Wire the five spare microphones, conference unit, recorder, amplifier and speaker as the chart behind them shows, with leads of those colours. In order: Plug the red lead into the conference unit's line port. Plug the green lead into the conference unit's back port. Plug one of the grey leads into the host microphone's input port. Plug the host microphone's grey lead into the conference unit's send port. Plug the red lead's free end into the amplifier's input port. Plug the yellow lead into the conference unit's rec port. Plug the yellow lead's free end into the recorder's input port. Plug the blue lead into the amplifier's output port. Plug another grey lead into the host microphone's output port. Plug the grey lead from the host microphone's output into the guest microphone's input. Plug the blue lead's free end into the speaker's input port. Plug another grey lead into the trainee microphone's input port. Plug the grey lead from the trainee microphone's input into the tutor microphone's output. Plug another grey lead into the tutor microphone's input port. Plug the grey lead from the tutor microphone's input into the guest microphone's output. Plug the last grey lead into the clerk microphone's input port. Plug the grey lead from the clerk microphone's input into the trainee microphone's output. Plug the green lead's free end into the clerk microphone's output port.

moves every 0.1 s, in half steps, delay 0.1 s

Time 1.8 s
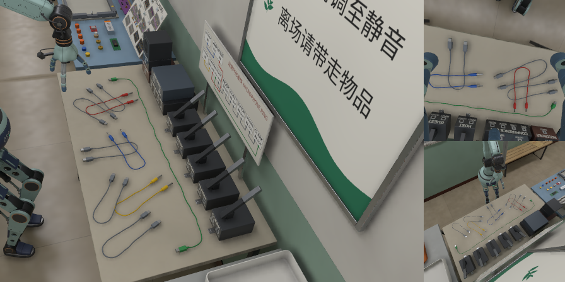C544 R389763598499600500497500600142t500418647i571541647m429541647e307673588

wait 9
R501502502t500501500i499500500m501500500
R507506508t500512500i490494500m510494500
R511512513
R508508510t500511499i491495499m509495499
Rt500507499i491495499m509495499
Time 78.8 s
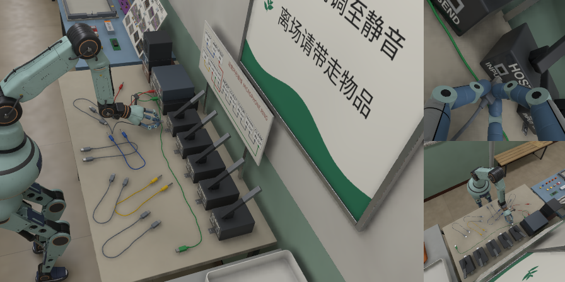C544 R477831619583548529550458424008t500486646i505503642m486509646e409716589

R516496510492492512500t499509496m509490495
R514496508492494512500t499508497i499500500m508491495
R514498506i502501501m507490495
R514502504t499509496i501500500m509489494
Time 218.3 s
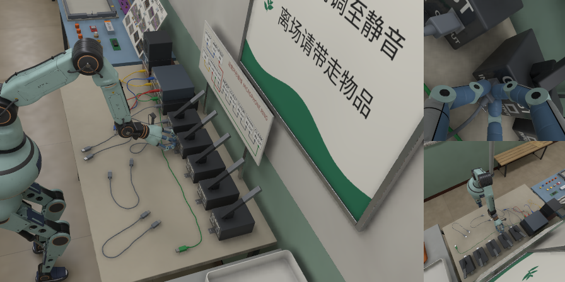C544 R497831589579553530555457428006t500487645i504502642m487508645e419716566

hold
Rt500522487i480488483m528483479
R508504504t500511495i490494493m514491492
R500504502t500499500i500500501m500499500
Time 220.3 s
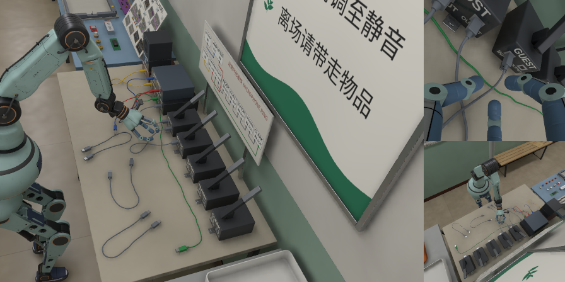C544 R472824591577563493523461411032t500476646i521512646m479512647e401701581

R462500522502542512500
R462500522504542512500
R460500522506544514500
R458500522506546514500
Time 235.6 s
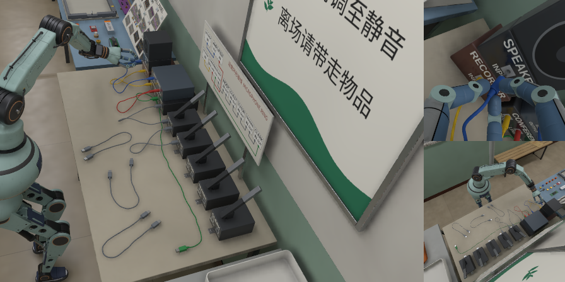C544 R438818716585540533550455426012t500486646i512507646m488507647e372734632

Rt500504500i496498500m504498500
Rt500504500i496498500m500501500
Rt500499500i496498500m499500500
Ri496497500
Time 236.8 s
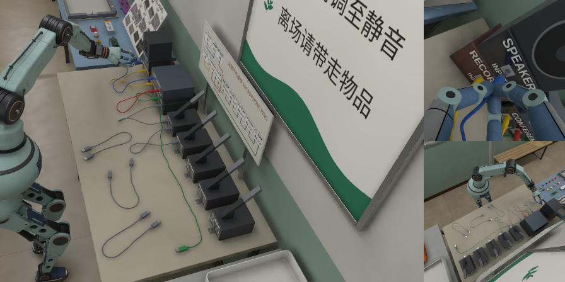C544 R439818716585541533550455426002t500491646i504503645m489506646e372734632

R522496504
R520496504
R520498504
hold
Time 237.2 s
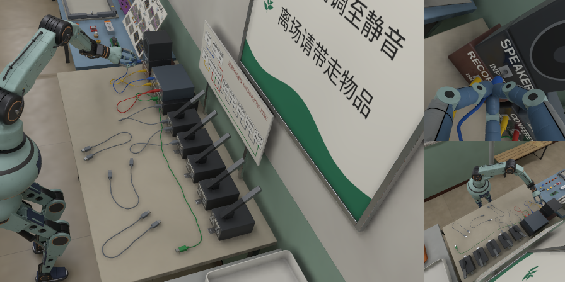C544 R439817716585541533550455427002t500490646i504503644m488504645e372734632

hold
R520496502
R520492500
R520492498
R518494498
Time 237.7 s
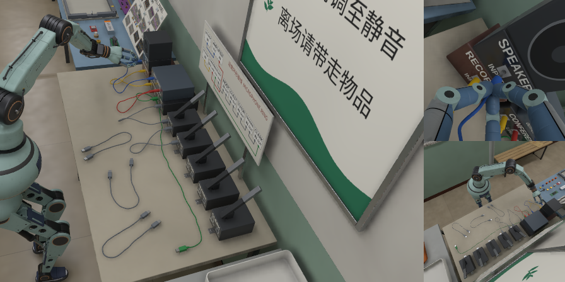C544 R440816715585541533550455426002t500490646i503503644m489505646e373732631

R514496498
R508496500m507495496
Rt500506497i496497497m508495496
Ri495496496m509495495
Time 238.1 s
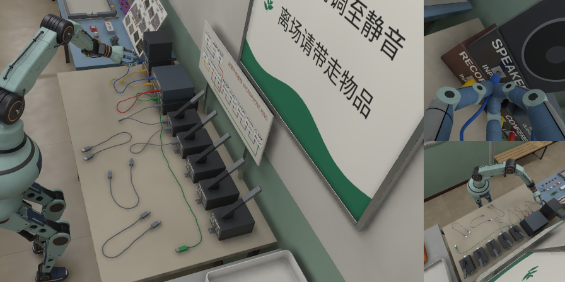C544 R442815715585541533550455426002t500490646i503503644m489505646e374732631

Rt500508497i494496496m510494495
Rt500508496i493495496m512495494
Rt500509495i492495495m513494493
R516500504t500510495i491494494m514493492
R524502508
R528500508t500512494i490493492m516492490
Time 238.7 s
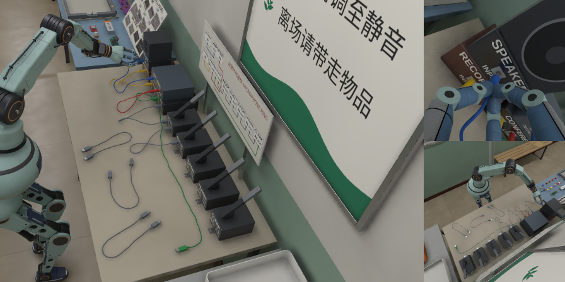C544 R443815716585541533550455426000t500490646i502502644m489505646e374733631

R528500508
R522502506t500513493i488492491m518491489
R514500502
hold
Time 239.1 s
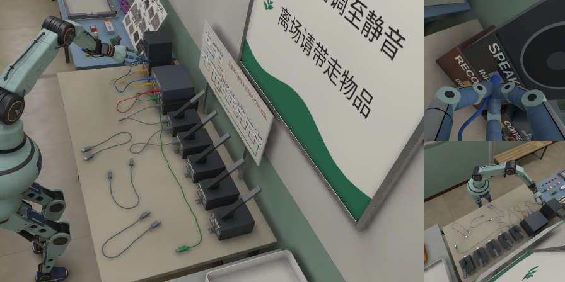C544 R445816717585541533550455426000t500490646i502502643m489505646e375734631

hold
R504500498t500511494i491494493m516492490
R496500496t500501497i502500498m506498495
R492498494t500490500i515507502m494505499
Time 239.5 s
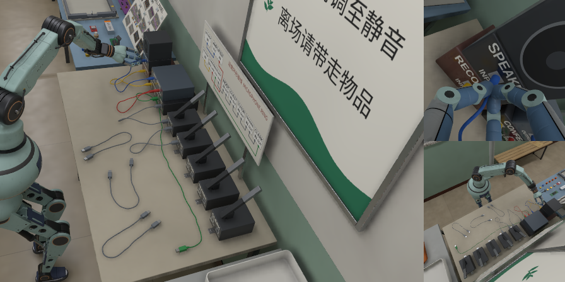C544 R445815716585541533550455426000t500490645i502502643m490505646e375734631

R486494492t500486501i519510503m490507500
R476482488t500486502i516509504m488507503
R470474482t500493501
R470474460498496500500m497502501
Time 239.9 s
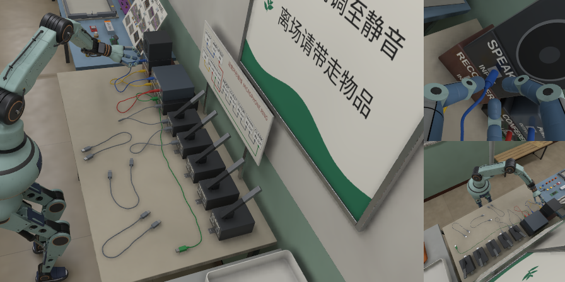C544 R440812714585540533550455426031t500475647i520511646m480511647e372728629

R476480438498492500500
R492490420500488502500t500501500
R506502406500484502500
R513510396498482502500
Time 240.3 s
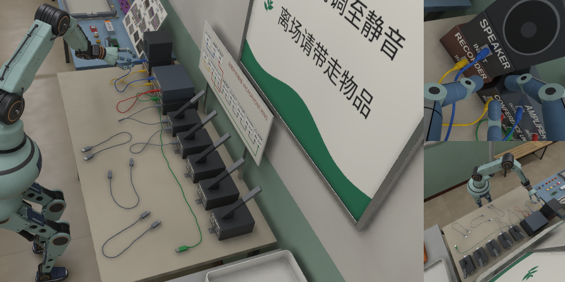C544 R437809697582541541557455431032t500476646i521512647m480512647e375714620

R515512392496480502500
R515512386496478502500
R515514380498474504500
R517514380498472504500
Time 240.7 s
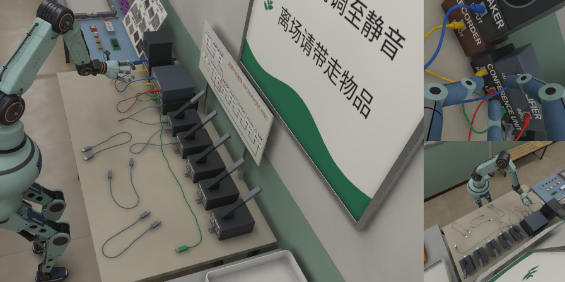C544 R440812673573543554569455443032t500476646i521512647m479512647e383705607

R517514380496472502500
R517514382496472502500
R517514382496470502500
R519512382496470502500
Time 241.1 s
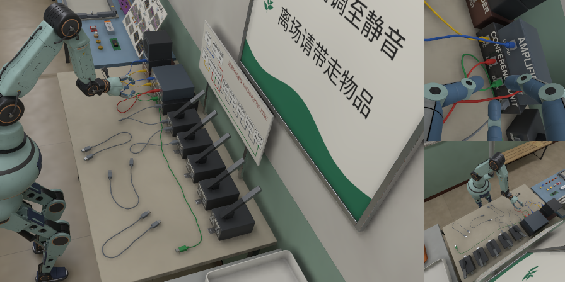C544 R442814651560545566579455458032t500476646i521512647m479512647e391701595

R517512384496470502500
R517512382496470502500
R519514384496470502500
R519514382496468502500
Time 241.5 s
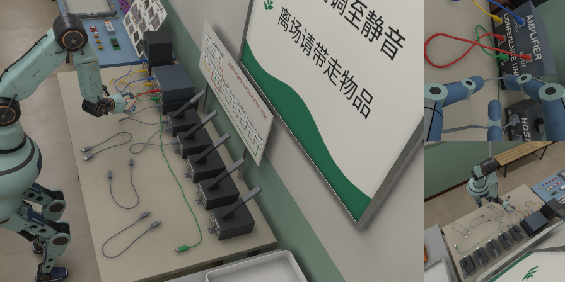C544 R445817623541548577588457480032t500476646i521512647m479512647e405701571

R519514380496468500500
R519514378496468500500
R519514380494470500500
R519514380494472500500
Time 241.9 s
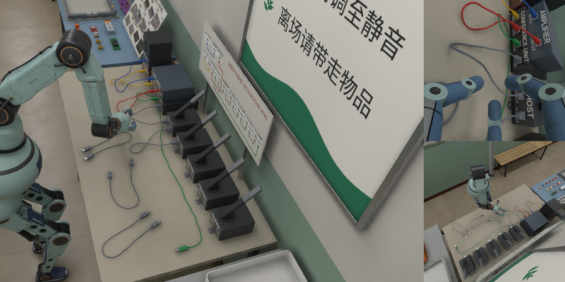C544 R447820598522550584590457502032t500476646i521512647m479512647e411704551

R521514380494472500500
R519512382496472500500
R519512384496474500500
R519514380496476500500
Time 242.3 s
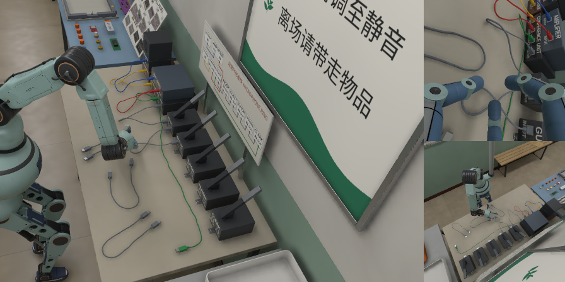C544 R449822576507552585588457519032t500476646i521512647m479512647e414708539

R519516386496480500500
R518528402496482500500
R514540422496486500500
R510540460498492498500
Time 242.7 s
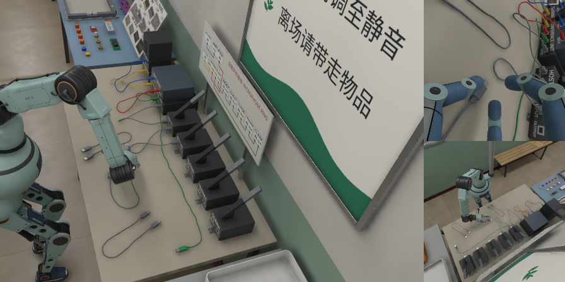C544 R452827553494554584585458533032t500476646i521512647m479512647e417717525

R504534490
R502520502
R502506502
R502500500500500500500
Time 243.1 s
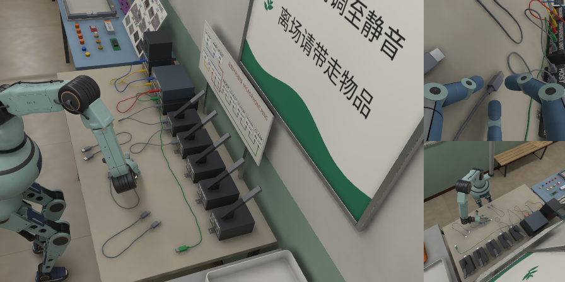C544 R453832550492554584584458535032t500476646i521512647m479512647e420724522

hold
R502500504
R504502516
R508506530
R510508538500498500500
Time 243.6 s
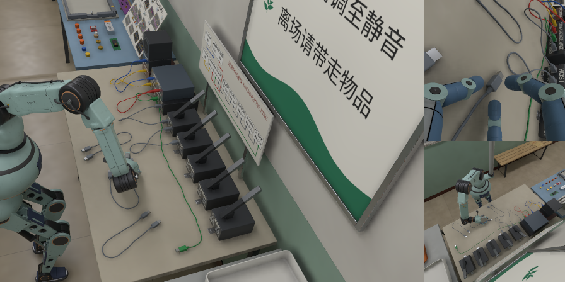C544 R453833552492554584584458535032t500476646i521512647m479512647e420724523

R510508536
R506514526
R500520514t500506500i494497500m505497500
R500518504t500512500i489494500m510494500
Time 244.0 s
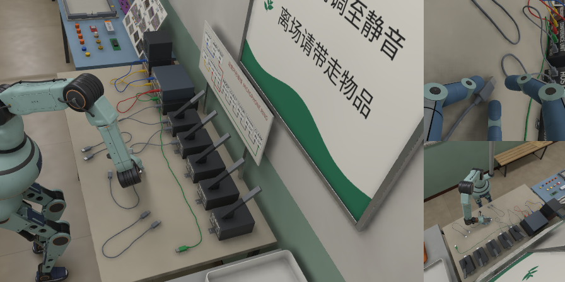C544 R455835559491554584583458536031t500476646i521512647m479512647e423726527

R500512500t500512500m510494500
R500506500t500504499i494497498m505496498
R500504500t500507496i490494494m511492493
Rt500512492i486492489m517487487
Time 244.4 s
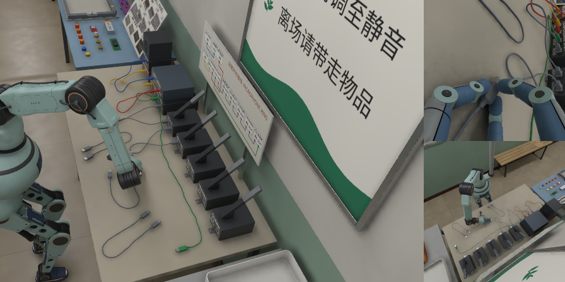C544 R455838559491554584583458536013t500485647i510506646m486510647e423727527

Ri487492490m517487488
Rt500514493i490494494m516485489
Ri492495495
Ri492496496m516485489
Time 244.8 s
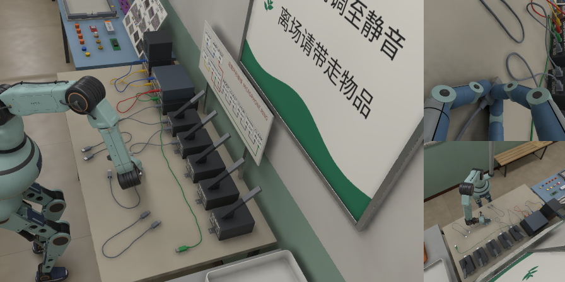C544 R455838559491554584583458536007t500486645i504502641m488510646e423727527

hold
R500500500
R508486498500508500500m516484488
R518470496500518500500
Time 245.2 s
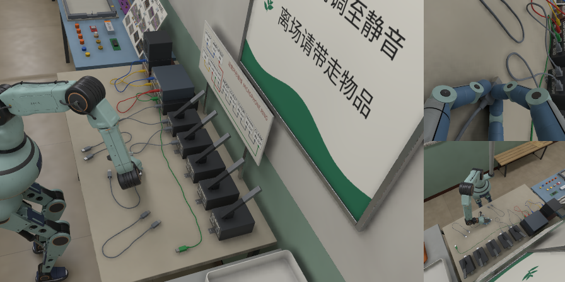C544 R455837559492554584584458535006t500487646i503502641m488510646e423726527

R538454486500532500500t500509495i498499499m511486492
R556448474502548500500
R568454464502558500500m511486492
R572468460502564500500t500512494i496499498m512485491
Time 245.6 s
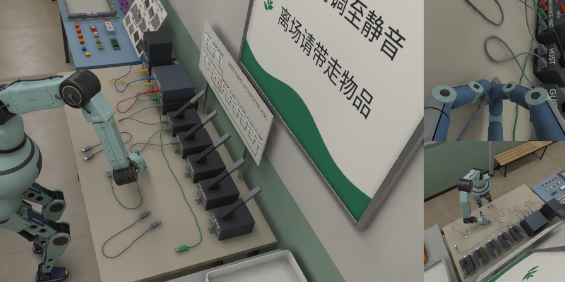C544 R465828555516554583590458510006t500486646i503502641m487509646e418718525

R574478456502566498500t500513494i495498497m514484490
R574486452502566498500t500515493i493497496m516483488
R574494446504562498500
R574500442502556498500m516482488
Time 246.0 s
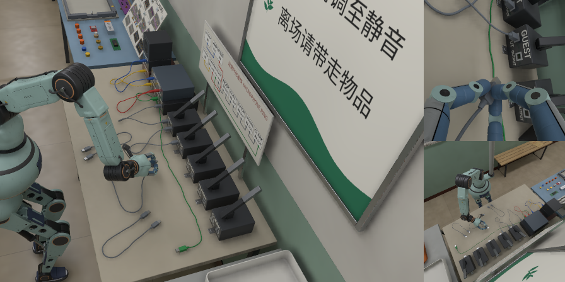C544 R483824545552553567585459466006t500486646i503502641m487509646e415714525

R570506438502550498500
R568510434502548498500
R568516432502546498500
R568518438500542498500
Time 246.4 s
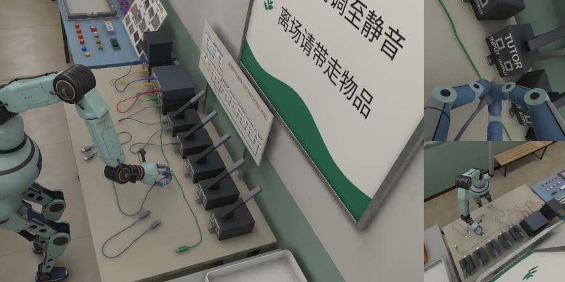C544 R498825530573551545567459438006t500486646i502501641m487508646e417718525

R568522448500534498500t500515492i495498497m515482488
R564522462500522498500
R548520476498514498500
R532516488
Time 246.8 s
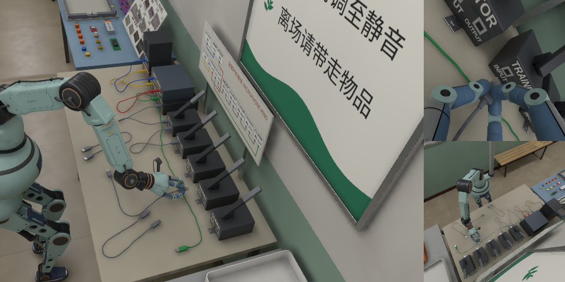C544 R513830519581551528552459425006t500486646i502501641m487508646e421725524

R516508498
R504502500500502500500i496498498m515481488
hold
hold
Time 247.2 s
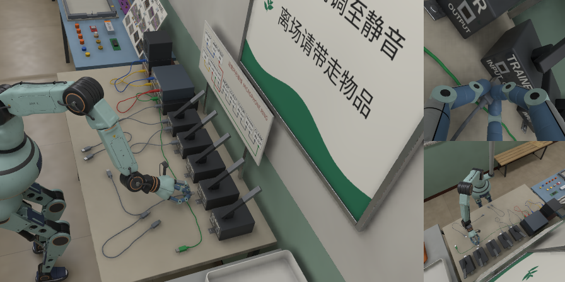C544 R515831518582551526550458424006t500486646i502501641m487508646e422726524

R506498506498498500500
R512496510496496500500i497499498m515481487
R514494512496494502500
R514496510496494502500
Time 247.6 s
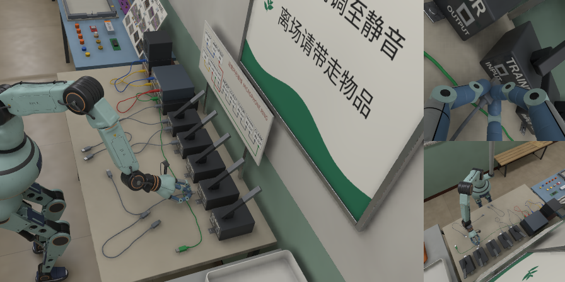C544 R517831519582551527551457426006t500486646i502501641m487508647e422726525

R516498506
R514502504t499515492i498499499
R512504502
R512508502
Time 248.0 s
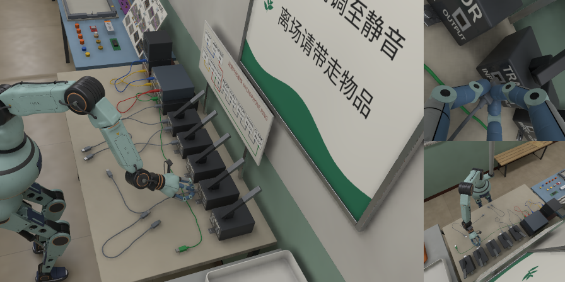C544 R520831521581552528553456427006t500486646i502501641m487508647e423728526

R514504504
R514498506
Rt499516491i499500499
hold
